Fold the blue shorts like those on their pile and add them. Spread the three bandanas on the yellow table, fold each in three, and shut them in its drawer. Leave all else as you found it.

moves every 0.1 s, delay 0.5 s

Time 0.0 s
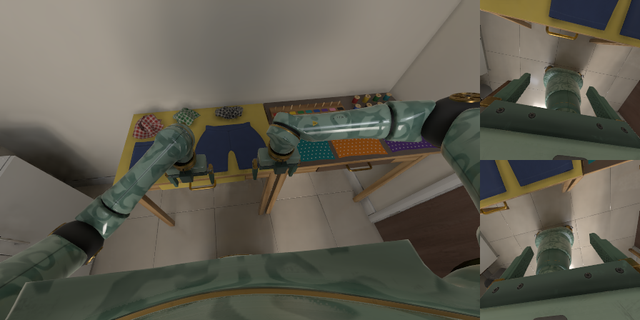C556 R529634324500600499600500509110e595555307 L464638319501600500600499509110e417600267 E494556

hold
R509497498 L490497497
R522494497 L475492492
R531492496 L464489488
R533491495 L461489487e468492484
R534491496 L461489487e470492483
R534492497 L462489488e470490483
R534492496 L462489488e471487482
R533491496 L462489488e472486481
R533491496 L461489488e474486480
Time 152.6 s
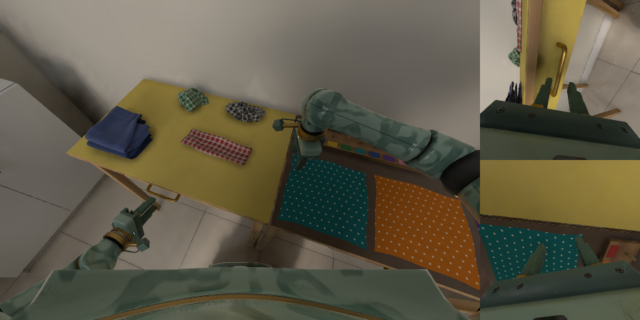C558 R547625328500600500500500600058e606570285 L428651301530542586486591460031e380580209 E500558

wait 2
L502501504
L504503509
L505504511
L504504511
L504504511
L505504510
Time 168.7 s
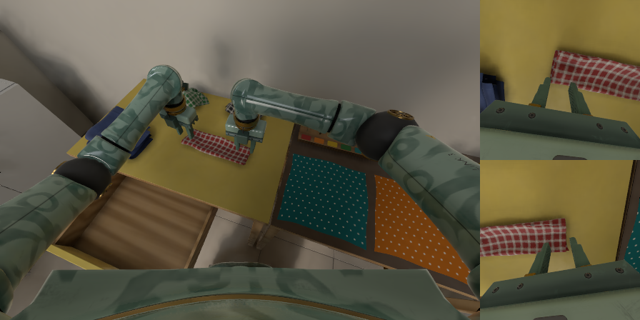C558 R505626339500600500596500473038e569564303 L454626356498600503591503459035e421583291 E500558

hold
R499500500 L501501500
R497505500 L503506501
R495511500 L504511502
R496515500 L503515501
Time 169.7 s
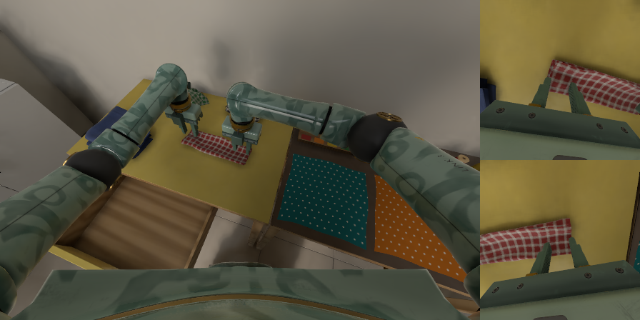C558 R503629340500600500594500467035e565566303 L457629360500600500594500467035e427580294 E500558

R500504499
hold
L500502500
hold
hold
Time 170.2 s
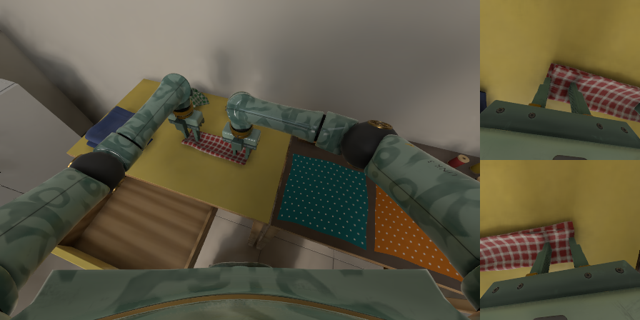C558 R503636340500600500594500467035e563569302 L457635360500600500594500467035e428582294 E500558

R499502500500500500496 L501502499500500500495
R498502500500500500490 L502502499500500500490
R498502500 L502502499
R498502500500500501497 L502502499499499499497
R497502501 L503502498
R497502501500500500497 L503502498500500500497
hold
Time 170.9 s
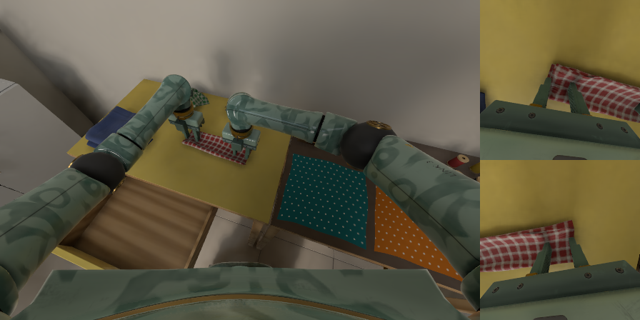C558 R502636340500600500594500467033e562569302 L457636360500600501594501467031e428582294 E500558

R498502500500500500496 L502502499500500500495
R497502500 L503502498
R497502501500500501496 L503502498499500500496
R498502501
R498502501500500500497 L502502499500500499497
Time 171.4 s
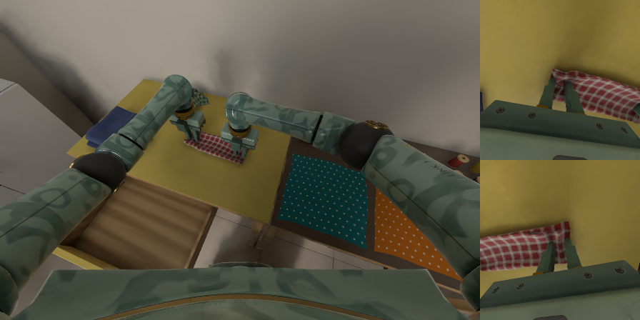C558 R502636341500600500594500467020e561569302 L458636360500600500595500467020e429582294 E500558

R498502501 L503502498500500499500
R497502500500500500497 L502502498499500500497
R497502500 L502502498
R498502500500500501504 L502502499500500500503
hold
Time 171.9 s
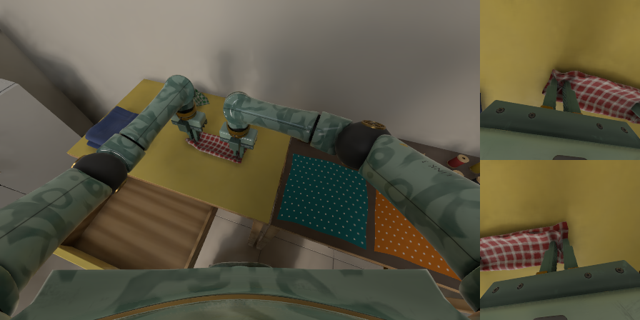C558 R500636341500600500594500467013e560569302 L459636359499600500594501467012e429582294 E500558

L500502499500500500497
R500502500 L500502499
R500502500500500500495
hold
hold
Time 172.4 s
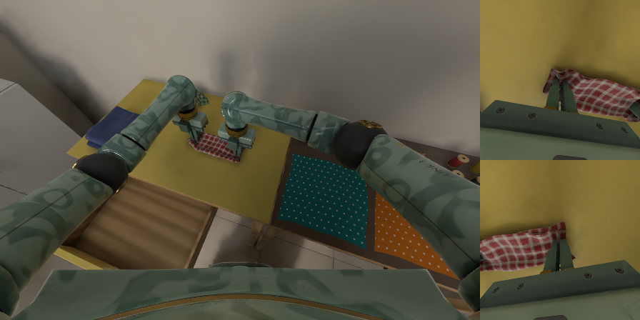C558 R499636341500600500594500467004e558569302 L461636359499600500594501467006e430582293 E500558

L500502499499500499490
hold
hold
hold
hold
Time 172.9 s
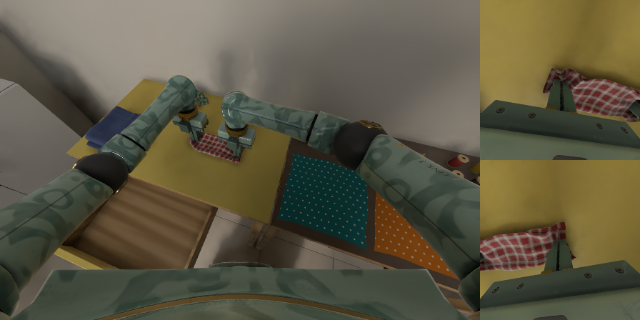C558 R499636342500600500594500467002e558569302 L461636359499600501594501467003e430583293 E500558

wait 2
R500497500 L500497499
R501491499 L500491499
R501487499 L499487500
R500486499 L500486500
R500486500 L500486499
R501486500 L500486500
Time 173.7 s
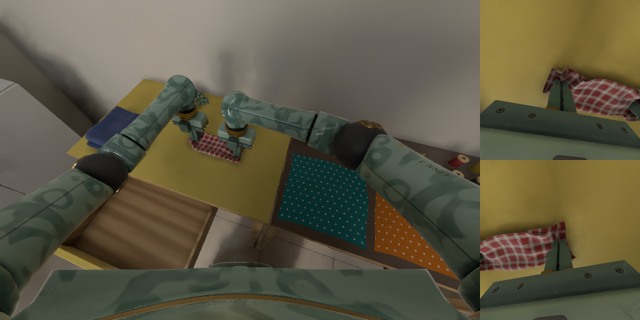C558 R499636342500600500594500467002e558569302 L461636359500600500594500467002e430582293 E500558

R501486499 L499486500
R500488499 L500487500
R500492500 L500492499
hold
hold
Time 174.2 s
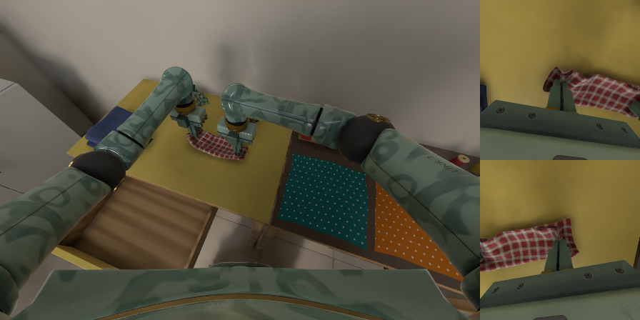C558 R499629341500600500594500467002e560566303 L461629359500600500594500467002e429581294 E500558

R500500499
hold
hold
R499500499
hold
hold
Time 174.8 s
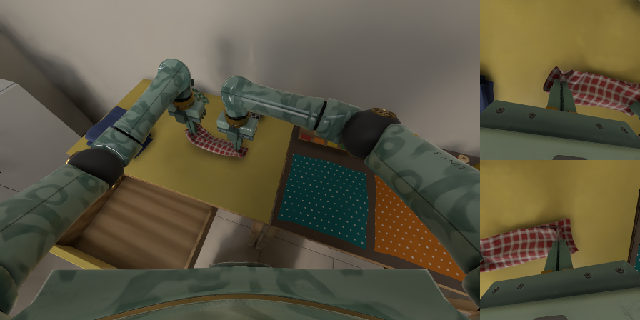C558 R499625341500600500594500467002e561564304 L461625359500600500594500467002e428580295 E500558

hold
R501504499 L500504500
R501508499 L500508500
R501510499 L500510499
R500510500 L500510499501500500500
R500510499 L500510499
R501510499 L500510500
R501510499 L500510500
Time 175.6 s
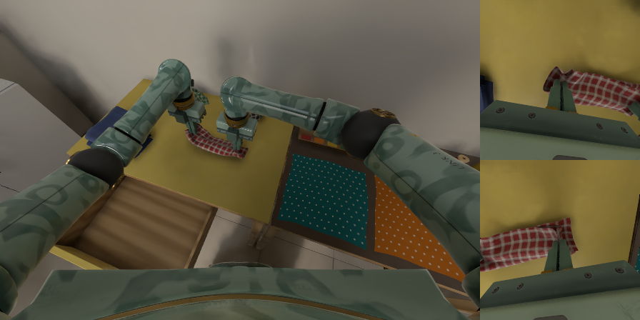C558 R499626341500600500594500467002e561564304 L461626359500600500594500467002e428580295 E500558

R501509500500500500512 L500509500
R500504500 L500505499
R500498499500500500525
R504496497
R509496496500500500516
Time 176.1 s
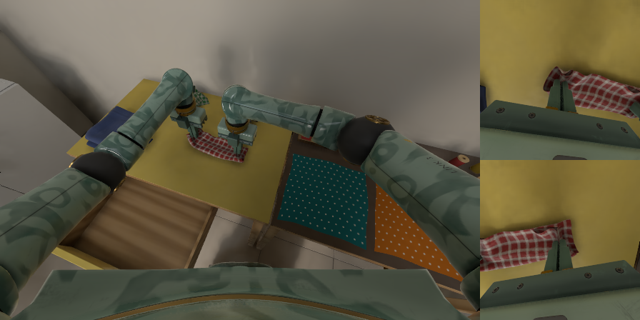C558 R500632341500600500594500467002e560567302 L461632359500600500594500467002e429582294 E500558

R512497496 L500500500
R511497496
R506498497
R502499498
R500500499
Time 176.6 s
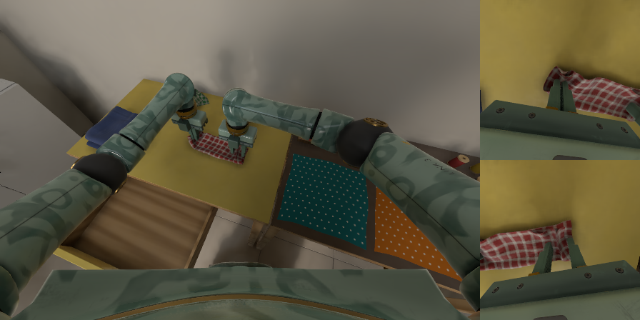C558 R500633341500600500594500467029e561568302 L461634359500600500594500467002e429582293 E500558

hold
R499500500
R495499503
R491498506
R488497507
R488498507
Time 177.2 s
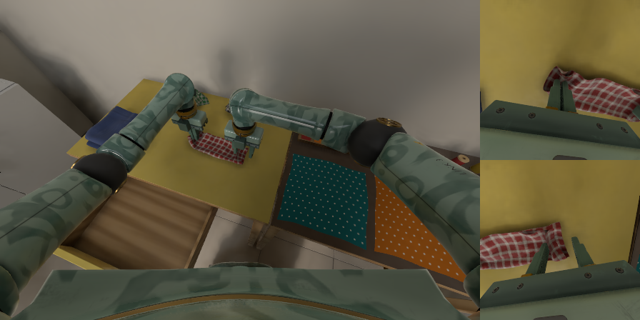C558 R504632339500600500594500467045e566568302 L461634359500600500594500467002e429582293 E500558

R493501504501500500500
R498505501
R500507500
R500508500
R500508499
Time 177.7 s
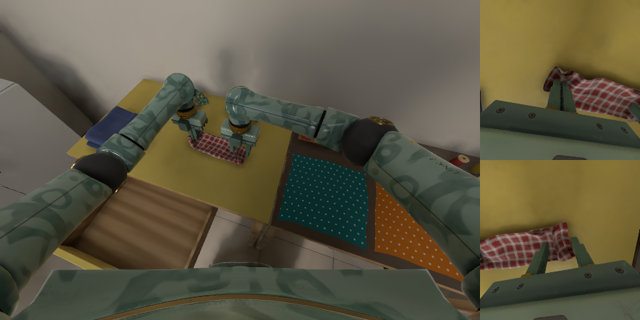C558 R501632341500600499594500467045e561567302 L461634359500600500594500467002e429582293 E500558

R500507499
hold
hold
hold
R501498500
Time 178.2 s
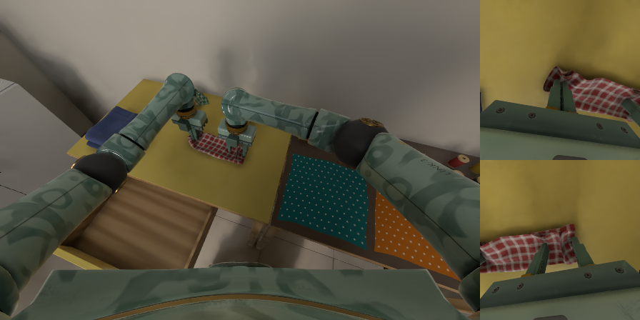C558 R499635343500600500594500467045e558568302 L461634359500600500594500467002e429582293 E500558

R501494500500500500493
R501494499
R502497498500500501495
R503500498500500501497
R503500498
R502502499
